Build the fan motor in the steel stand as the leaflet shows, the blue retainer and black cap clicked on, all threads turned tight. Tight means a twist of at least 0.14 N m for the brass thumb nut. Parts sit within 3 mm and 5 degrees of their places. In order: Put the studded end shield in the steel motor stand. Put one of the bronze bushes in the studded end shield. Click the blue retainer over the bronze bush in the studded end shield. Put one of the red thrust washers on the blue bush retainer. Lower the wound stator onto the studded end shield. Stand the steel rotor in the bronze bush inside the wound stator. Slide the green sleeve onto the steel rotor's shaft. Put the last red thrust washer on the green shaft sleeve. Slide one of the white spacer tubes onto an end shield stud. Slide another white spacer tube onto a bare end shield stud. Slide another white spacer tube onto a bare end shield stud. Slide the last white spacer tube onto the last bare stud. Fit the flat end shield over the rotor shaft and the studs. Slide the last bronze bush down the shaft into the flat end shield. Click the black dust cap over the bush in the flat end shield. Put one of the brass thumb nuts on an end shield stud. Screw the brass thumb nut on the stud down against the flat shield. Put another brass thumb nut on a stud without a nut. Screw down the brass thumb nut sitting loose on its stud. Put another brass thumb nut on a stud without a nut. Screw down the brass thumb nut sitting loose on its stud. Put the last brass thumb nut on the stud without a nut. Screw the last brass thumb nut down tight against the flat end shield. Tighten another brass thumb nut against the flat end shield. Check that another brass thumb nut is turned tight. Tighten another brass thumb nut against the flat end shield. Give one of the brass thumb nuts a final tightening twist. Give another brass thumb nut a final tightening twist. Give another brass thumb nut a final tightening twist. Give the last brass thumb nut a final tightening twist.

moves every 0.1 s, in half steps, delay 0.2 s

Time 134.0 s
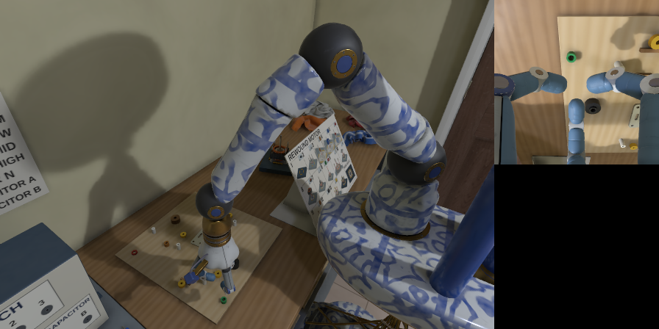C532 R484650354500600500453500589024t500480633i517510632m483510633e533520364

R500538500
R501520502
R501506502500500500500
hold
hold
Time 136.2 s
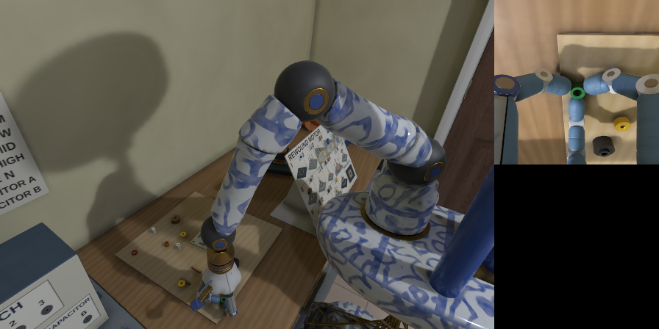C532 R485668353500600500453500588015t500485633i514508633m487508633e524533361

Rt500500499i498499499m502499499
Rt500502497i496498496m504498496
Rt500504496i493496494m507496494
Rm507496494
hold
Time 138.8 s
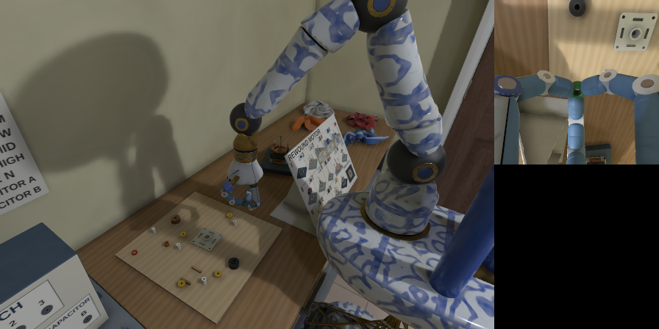C532 R500623399499600498445501583009t500487632i512507632m490505632e555502386

R530500599499496498500
R531500601500496500500
R533500601
R533498601502498499500
R532500599502496499500
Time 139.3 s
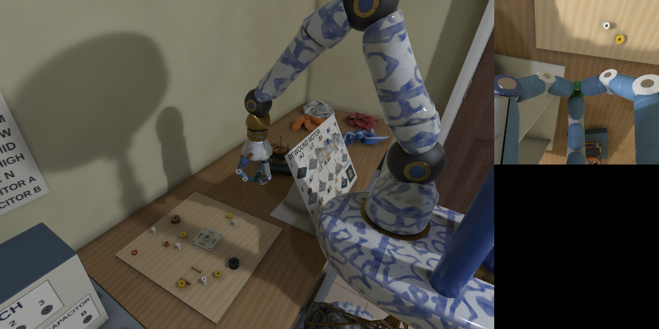C532 R508623427499600497441502581009t500487632i512507632m490505632e557503397

R531500601500496500500
R530500599500496500500
R531500601
R533500601502496499500
R533500601500496500500
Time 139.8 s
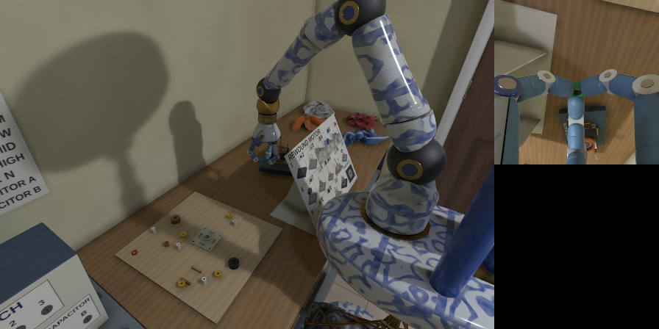C532 R517623455499600496439503579009t500487632i512507632m490505632e558507410

R530500599501496502500
R531500601
R532500599502496499500
R533500601500496500500
R532500603
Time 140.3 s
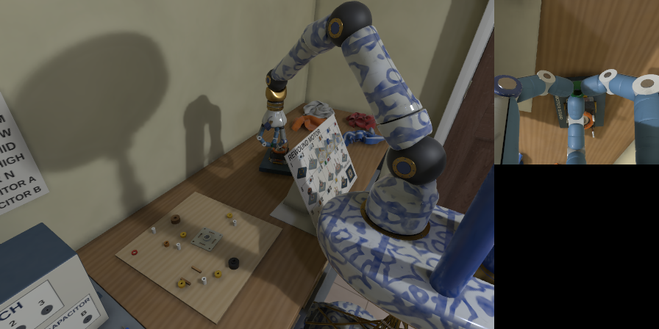C532 R525623481498600496436502577009t500487632i512507632m490505632e559515425

R531500601503496501500
R530500599
R531500595500496500500
R527508584
R520516567
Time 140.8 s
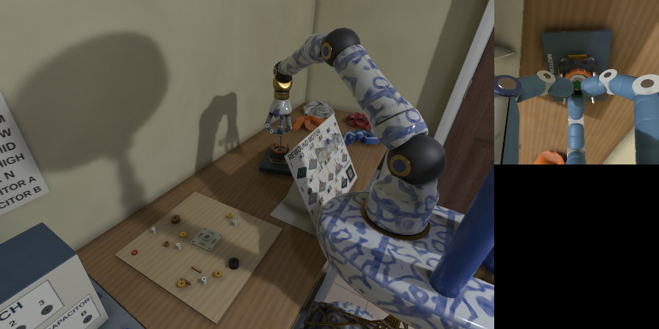C532 R534623512498600495433503574009t500487632i512507632m490505632e562529442

R511524539503498501500
R503530516
R499520504
hold
hold
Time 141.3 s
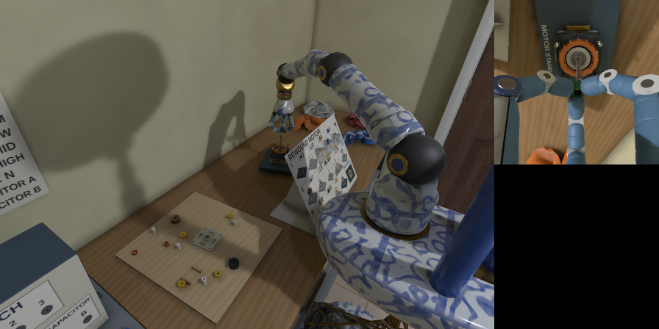C532 R538629524498600495432503573009t500487632i512507632m490505632e564546453

hold
R501504502
R499508504
R499510503
R500510500
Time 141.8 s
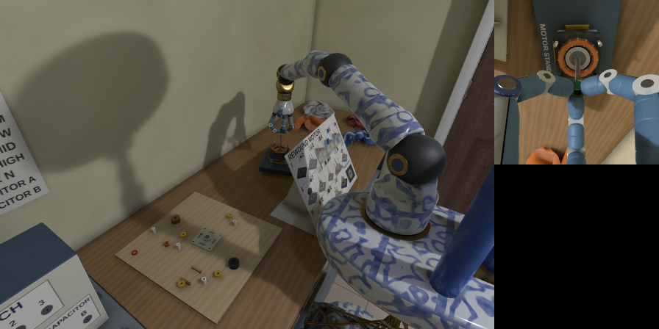C532 R538630525498600495432502573009t500487632i512507632m490505632e564546453

R500510500
R500510500
R500510500
R500510500
R500514500
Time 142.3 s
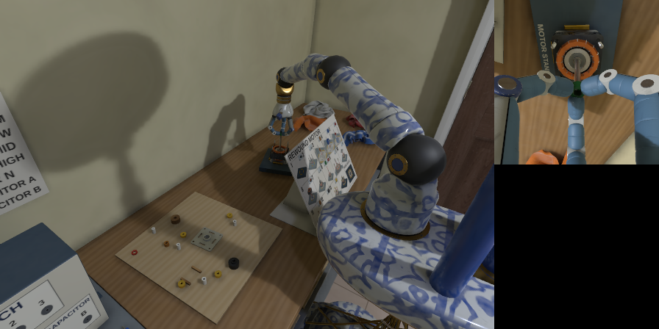C532 R538632525498600495432502573009t500487632i512507632m490505632e564548454

R500524500
R500536500
R500538500
R502544499
R500548500
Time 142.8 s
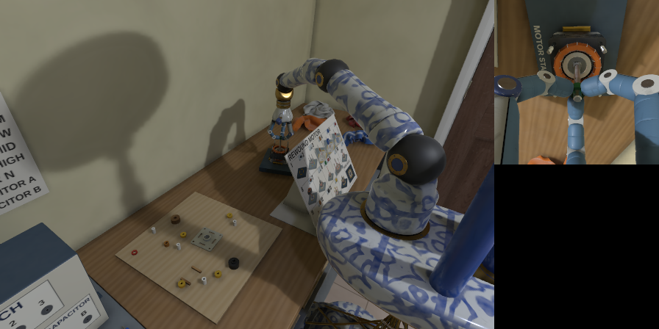C532 R538639525498600495432502573009t500487632i512507631m489505632e564551454

R500540500i494495496m506498496
R500528500
R500518500
R500514500
hold
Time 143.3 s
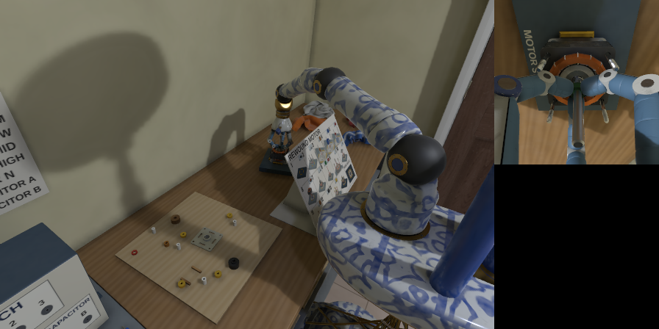C532 R538649525498600495432503573009t500487632i512506631m489505632e563557456

hold
R500500500
hold
hold
hold
Rt500502499i497498498m503499498
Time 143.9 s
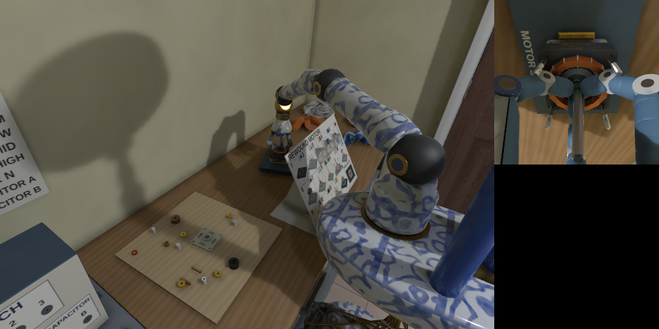C532 R538651525498600495432502573009t500487632i512506631m490505632e563558456

Rt500499500i499500500m501500500
Ri501500500m499500500
Rt500498500i501501500m498501500
Rt500498500i502501500
Rt500497500i502501500m497502500
Rt500495500i504503500m494504500
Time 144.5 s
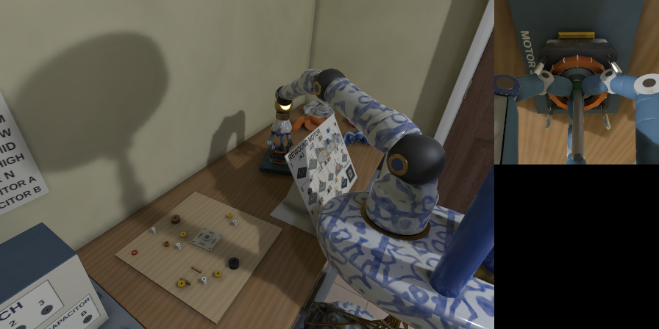C532 R538651525498600495432502573012t500486632i514507632m488506632e563558456

Ri503502500m493505500
Rm493505501
Ri501501501
Rt500499501m496503502
hold
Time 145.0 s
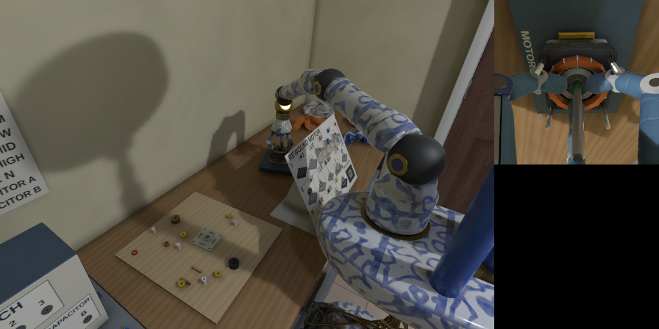C532 R538651525498600495432502573024t500480632i518510632m483510631e563558456

hold
R500484500m498502502
R500464500m498502503
R502448499m501499501
R502438499m502498500
R500436500m503498499
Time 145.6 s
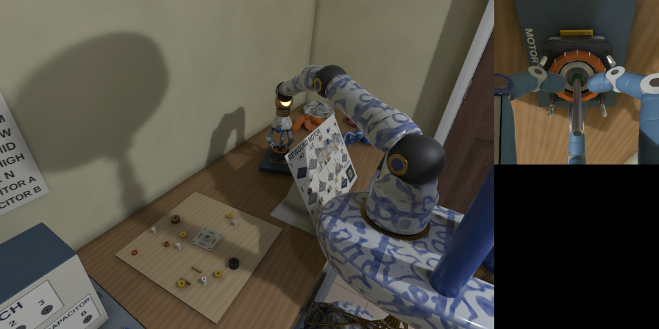C532 R538645525498600495432502573028t500479633i518510633m479512634e563555456

R499440498m502499499
R499450498
R500464500
R500480500
hold
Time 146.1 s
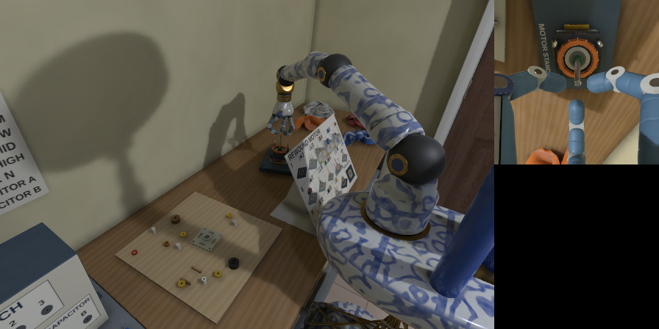C532 R538630525498600495432502573025t500479633i518510633m482510633e564547453

R500500500
hold
hold
B500506500
B500516500
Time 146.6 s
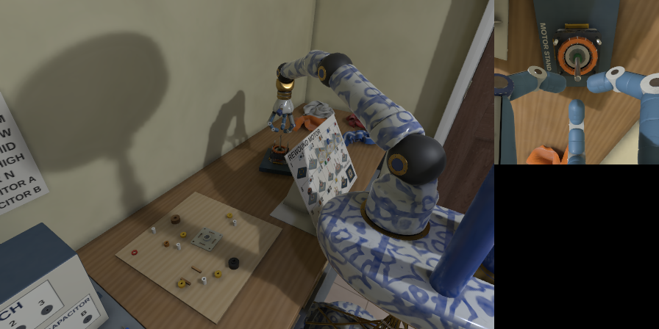C532 R538628525498600495432502573025t500479633i518510633m482510633e564546453

B500527500
B500537500
B500544500
B500548500
B500552500
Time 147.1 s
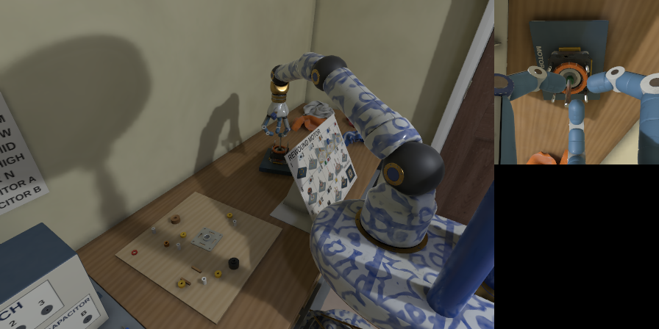C532 R532628516498600495432502573025t500479633i518510633m482510633e558546444

B500551500
B500548500
B500541500
B500534500
B500523500
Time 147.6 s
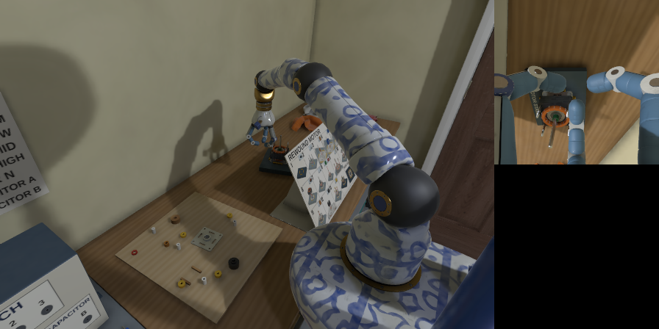C532 R514628492498600495432502573025t500479633i518510633m482510633e542546422

B500513500
hold
hold
hold
hold
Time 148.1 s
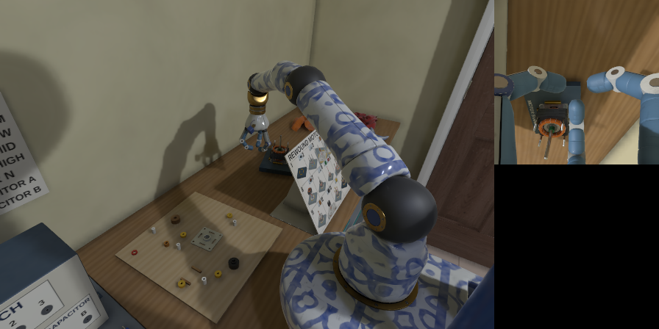C532 R509628485498600495432502573025t500479633i518510633m482510633e535546413

E497499
E481496
E453489
E420481
E390474
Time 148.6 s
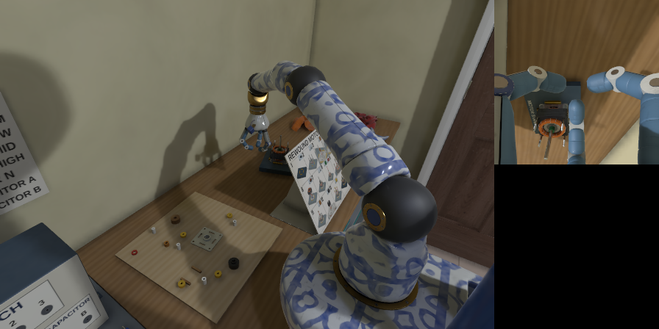C532 R509628485498600495432502573025t500479633i518510633m482510633e535546413

E370469
E363468
E371470
E391475
E422482
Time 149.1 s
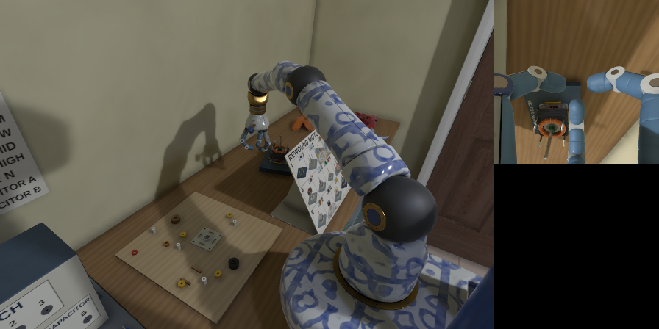C532 R509628485498600495432502573025t500479633i518510633m482510633e535546413

hold
hold
hold
hold
hold
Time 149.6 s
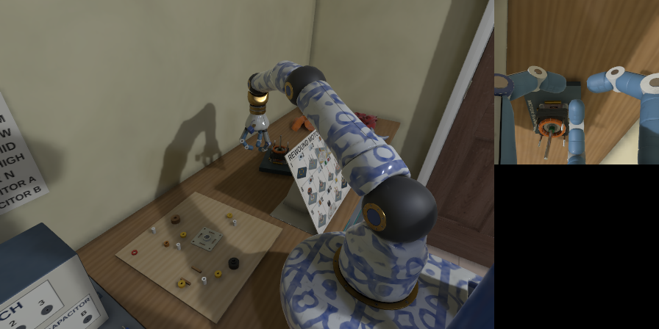C532 R509628485498600495432502573025t500479633i518510633m482510633e535546413

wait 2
R495480495t500499500m499500500
R485464486
R463478464
R440504442
R427516429
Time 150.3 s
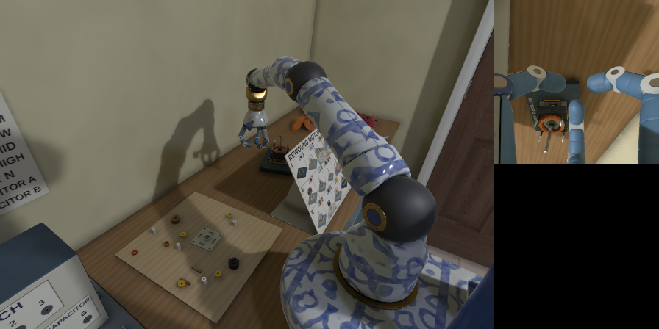C532 R508624483498600495432502573026t500479633i518510633m482510633e535543411

R425518426502500499500
R425520428
R425520428
R425520426
R425520426
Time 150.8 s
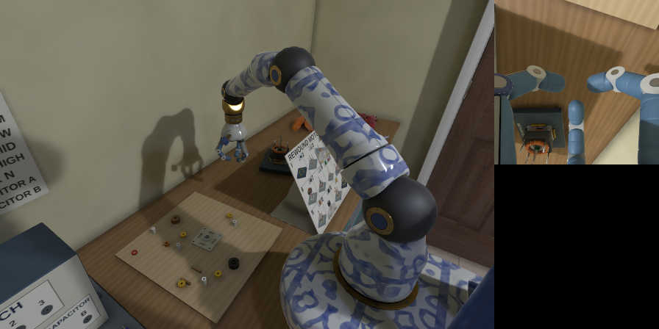C532 R486629463499600497432502573026t500478633i518510633m481510633e525534401

R423520426502500500500
R423522428
R425522428
R425520428
R423520426
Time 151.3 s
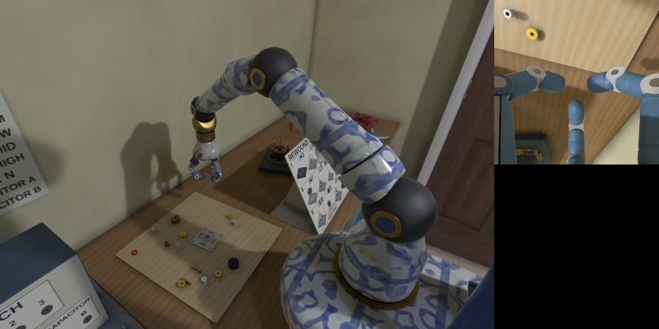C532 R465635442499600497432501573026t500478633i518510633m481510633e514533391

R425522426502500500500
R425522428
R423520426
R425520426
R425520426
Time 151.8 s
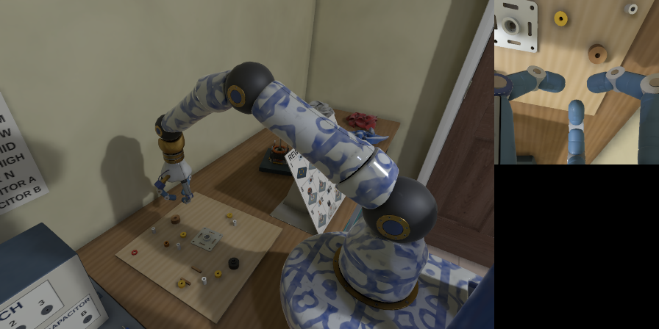C532 R444641422500600498432501573026t500478633i518510633m481510633e502537381

R425520428502500500500
R425522428
R427530429
R433538437502498500500
R451552455
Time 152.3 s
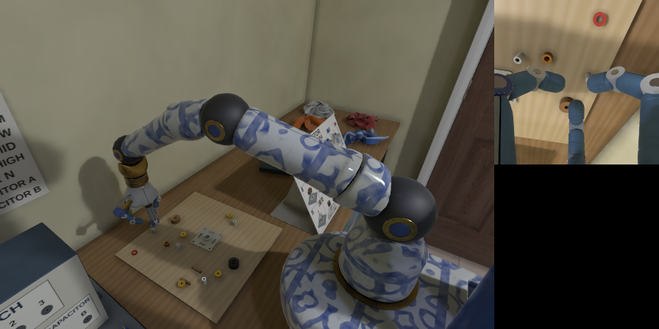C532 R423647401500600499432501573026t500478633i518510633m481510633e491549370

R472562473
R488556489
R496540499
R500520502
hold
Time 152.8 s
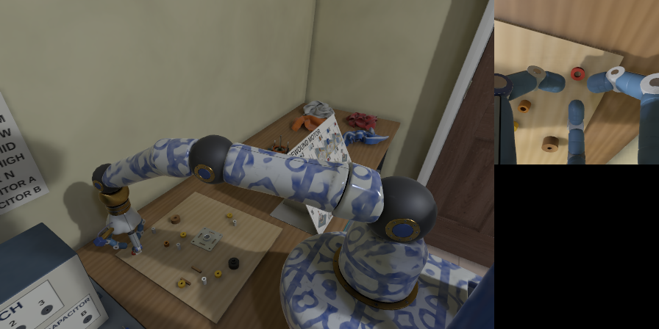C532 R414661392501600500431501573026t500478633i518510633m481510633e484568365

R500500500
hold
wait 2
R500510498
R500522498
R500522498
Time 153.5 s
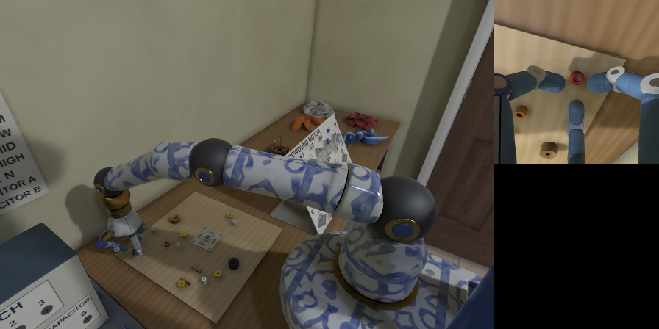C532 R414663392500600500431500573026t500478633i518510633m481510633e484570366

R500516500
R500512500
R500506500
R500502500
hold
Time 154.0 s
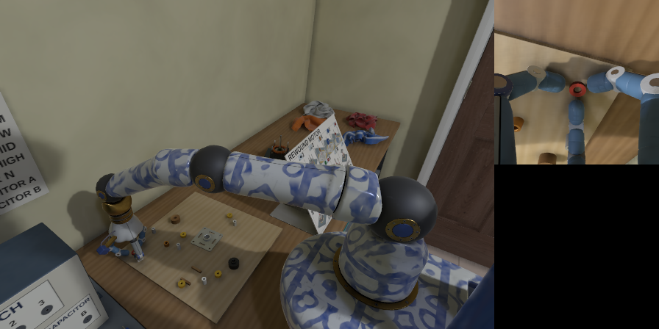C532 R414668392500600500431500573026t500478633i518510633m481510633e484574366

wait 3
R500502500
hold
Ri501501500
hold
hold
Rt500505500i496498500m505498500
hold
Rt500505500m505498500
Rt500504500i496497500m504497500
Rt500503500i496497500m504497500
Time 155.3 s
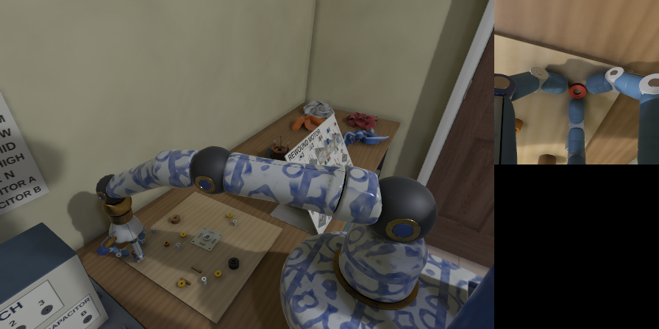C532 R414668392500600500431500573022t500481633i517510633m483510633e484574366

Rt500504500i496498500m504497500
Rt500500499i499500499m501500499
Rt500501498i497498497m503498497
Rt500502497i496497496m504498496
Rt500502499i496498498
Rm503498498
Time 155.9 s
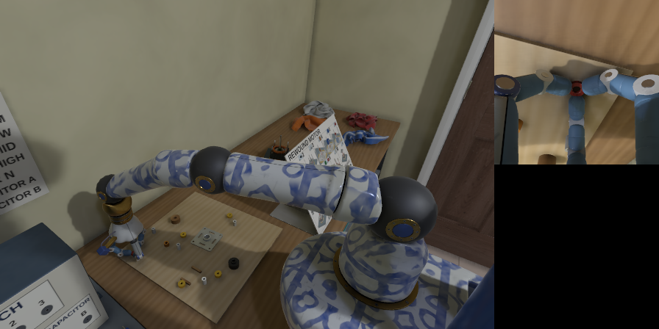C532 R414668392500600500431500573013t500485632i513507632m488507632e484574366

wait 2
R500480500
R500458500
R502440500
R502436500
R500442500
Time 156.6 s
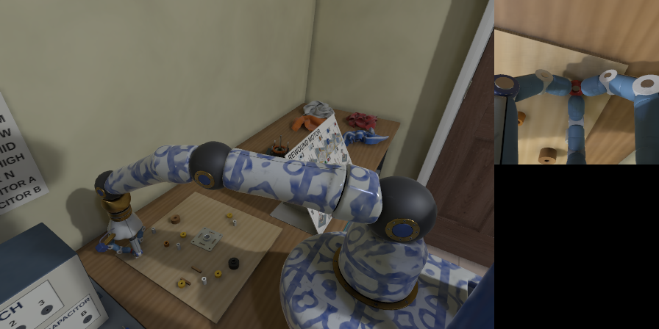C532 R413664392500600500431500573012t500485632i512507632m488506632e484570365

R500456500
R500476500
R500492500
hold
Ri497497498m503499499
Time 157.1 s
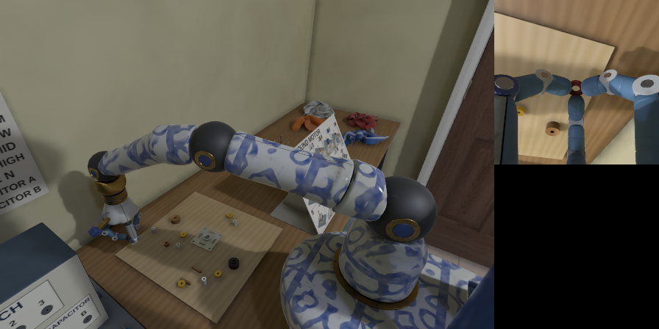C532 R414651392500600500431500573012t500485632i512507632m488506632e485560365

hold
B500493500
B500481500
B500468500
B500458500
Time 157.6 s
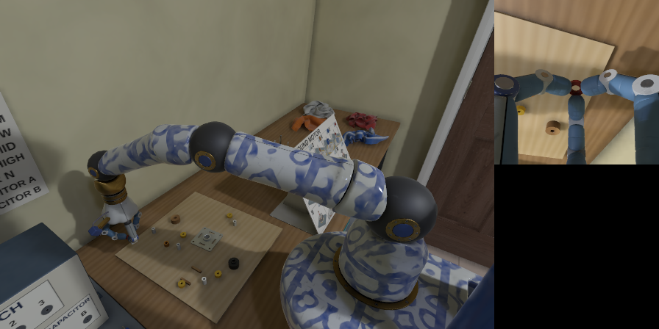C532 R414651392500600500431500573012t500485632i512507632m489506632e486561366

B500452500
B500448500
B500448500
B500452500
B500460500
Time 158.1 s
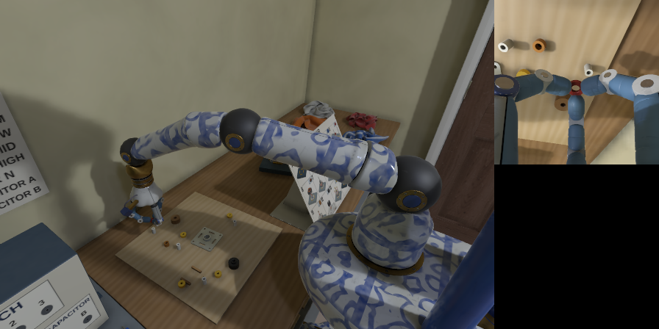C532 R426651409500600500431500573012t500485632i512507632m489506632e500561385

B499470500
B499484500
hold
hold
hold
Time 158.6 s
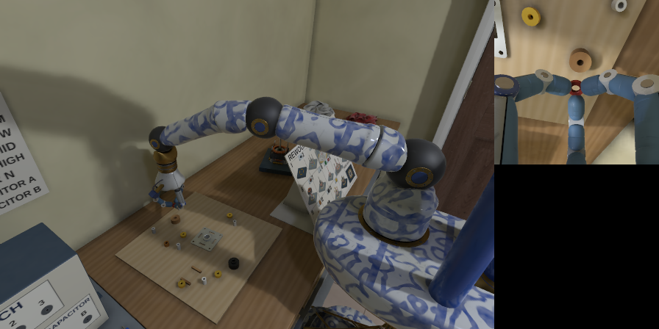C532 R440651427500600500431500573012t500485632i512507632m489506632e511561400

hold
R500476500
R500452500
R507428506
R517414514
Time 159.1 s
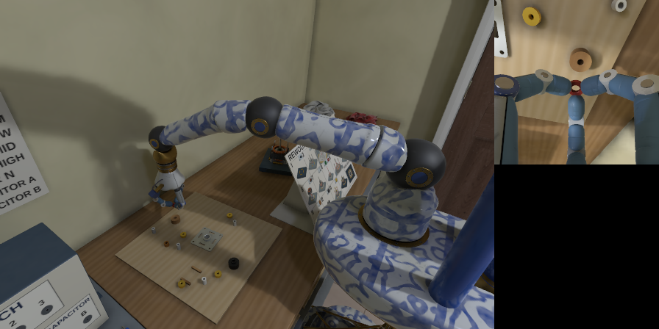C532 R439650427500600500431500573012t500485632i512507632m489506632e511559400

R536416531498500500500
R550428549
R563450563
R573470571498500500500t500503498i497497497m502498499
R577486574
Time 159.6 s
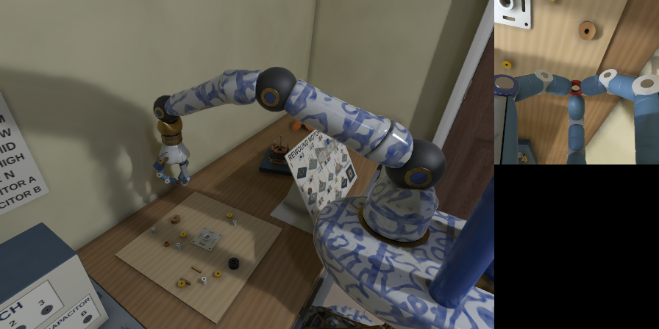C532 R446628434499600499431500573012t500485632i512507632m489506632e518542402

R577496574
R577500574i498497498m502499499
R578500576499500498500t500502498i499498498m501499499
R576500576
R576498576i498498499
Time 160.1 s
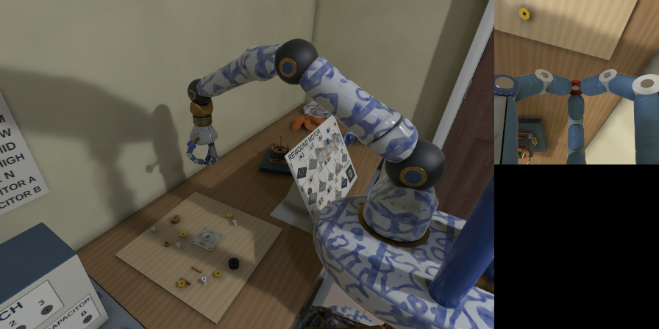C532 R467624454499600499431500573012t500485632i512506632m488506632e529531411

R577498574498500500500t500502499i498499499
R577500574
R577500574
R577500574
R577500574
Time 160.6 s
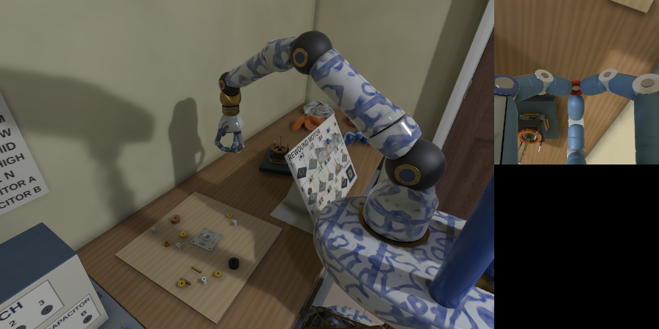C532 R488624475499600497431502573012t500486632i513506632m488506633e539529422

R576500576
R577500574500502500500m502498498
R577500574498502500500
R577500574
R576500576
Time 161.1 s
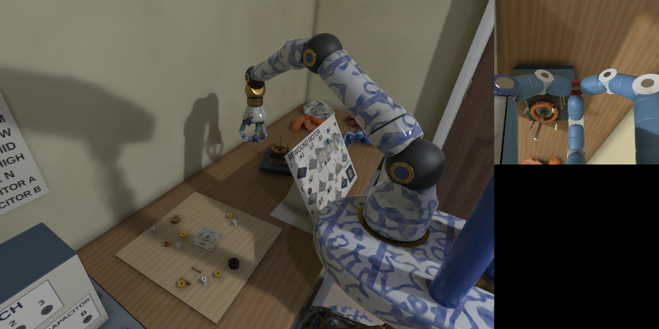C532 R507624494499600497431502573012t500486632i513506632m488506633e549532433

R575500574i497499498m503498498
R573502571500500500500
R565508563
R551514551
R530524530
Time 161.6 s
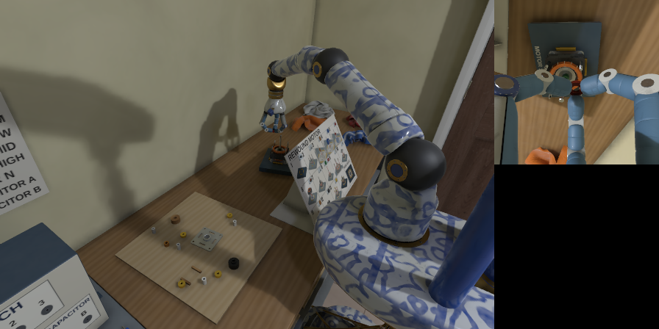C532 R531624517499600495432503573012t500486632i513506632m488506632e559543446

R511530513500500500500
R501520502
hold
hold
R500498500
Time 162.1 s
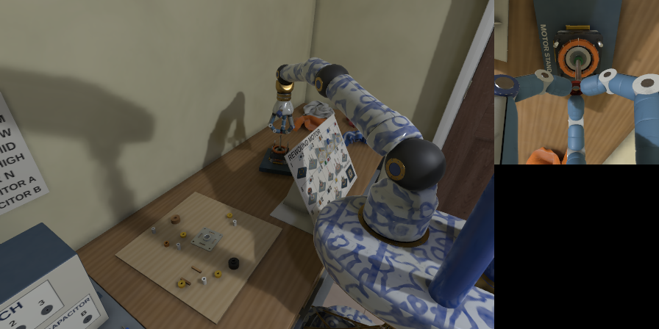C532 R538630525499600495432503573012t500486632i513506632m488506632e563553451

hold
hold
R499504504
R498510508
R499512506
R500510502
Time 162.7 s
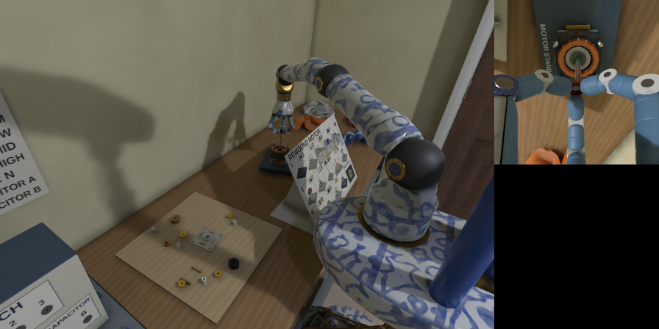C532 R538630525499600495432503573012t500486632i513506632m488506632e563554451

R500510500
R500510500m504497497
R500510500
R500510500
R500512500
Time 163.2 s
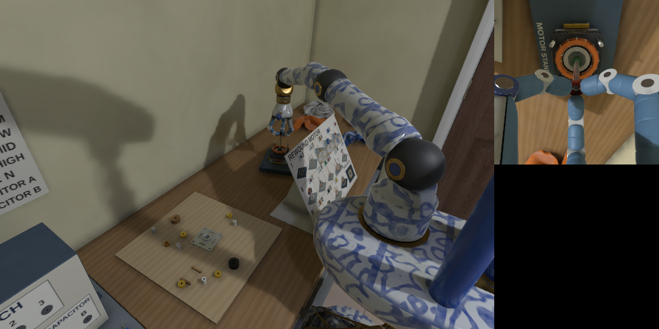C532 R538633526499600495432503573012t500486632i513506632m488506632e563557452

R500518500
R500528500
R500536500
R500540500
R500538500
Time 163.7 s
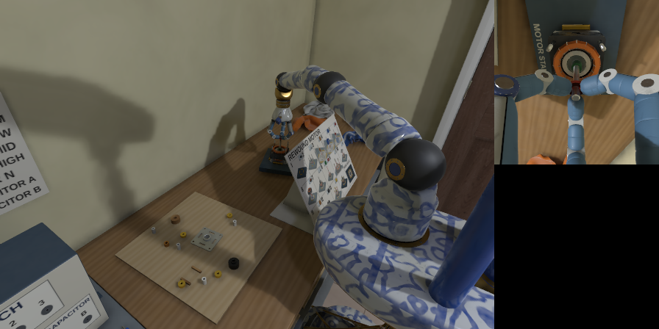C532 R538637526499600495432503573012t500485632i513506632m488506632e563559453

R500532500
R500522500
R500516500
R500512500i497500499
hold
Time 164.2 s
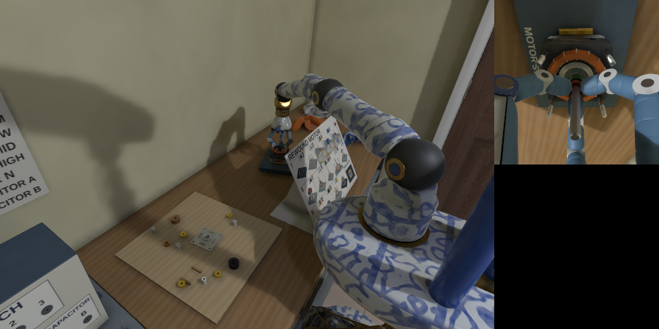C532 R538648526499600495432503573012t500485632i513506632m488506632e562564454

hold
hold
hold
hold
hold
Rt500501499i498499499m502499499
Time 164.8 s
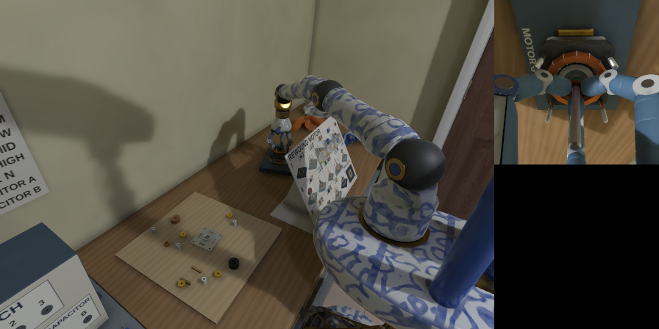C532 R538649526499600495432503573012t500485632i512507632m488506632e562565454

Rt500500501i499500500m501500500
Rt500499500i501501500m499500500
Rt500498500i502501500m498501500
Rt500497500i503501500m497501500
Rt500497500i503502500m497502500
Rt500497500i503502500m496503500
Rm497502501
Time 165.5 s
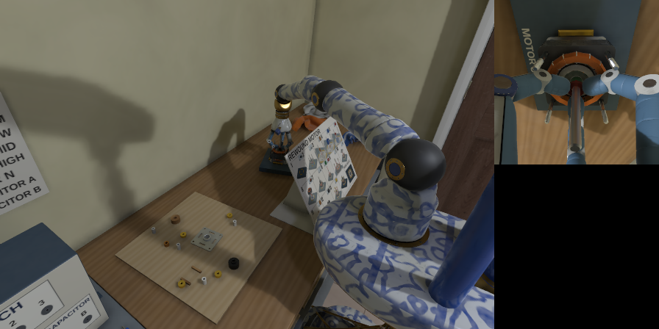C532 R538649526499600495432503573014t500484632i513508632m487506632e562565454

Rt500499501m498502501
hold
hold
Ri501500501
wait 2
R500478500t500502499i498499499m501499499
R500452500t500504498i495498497m504498498
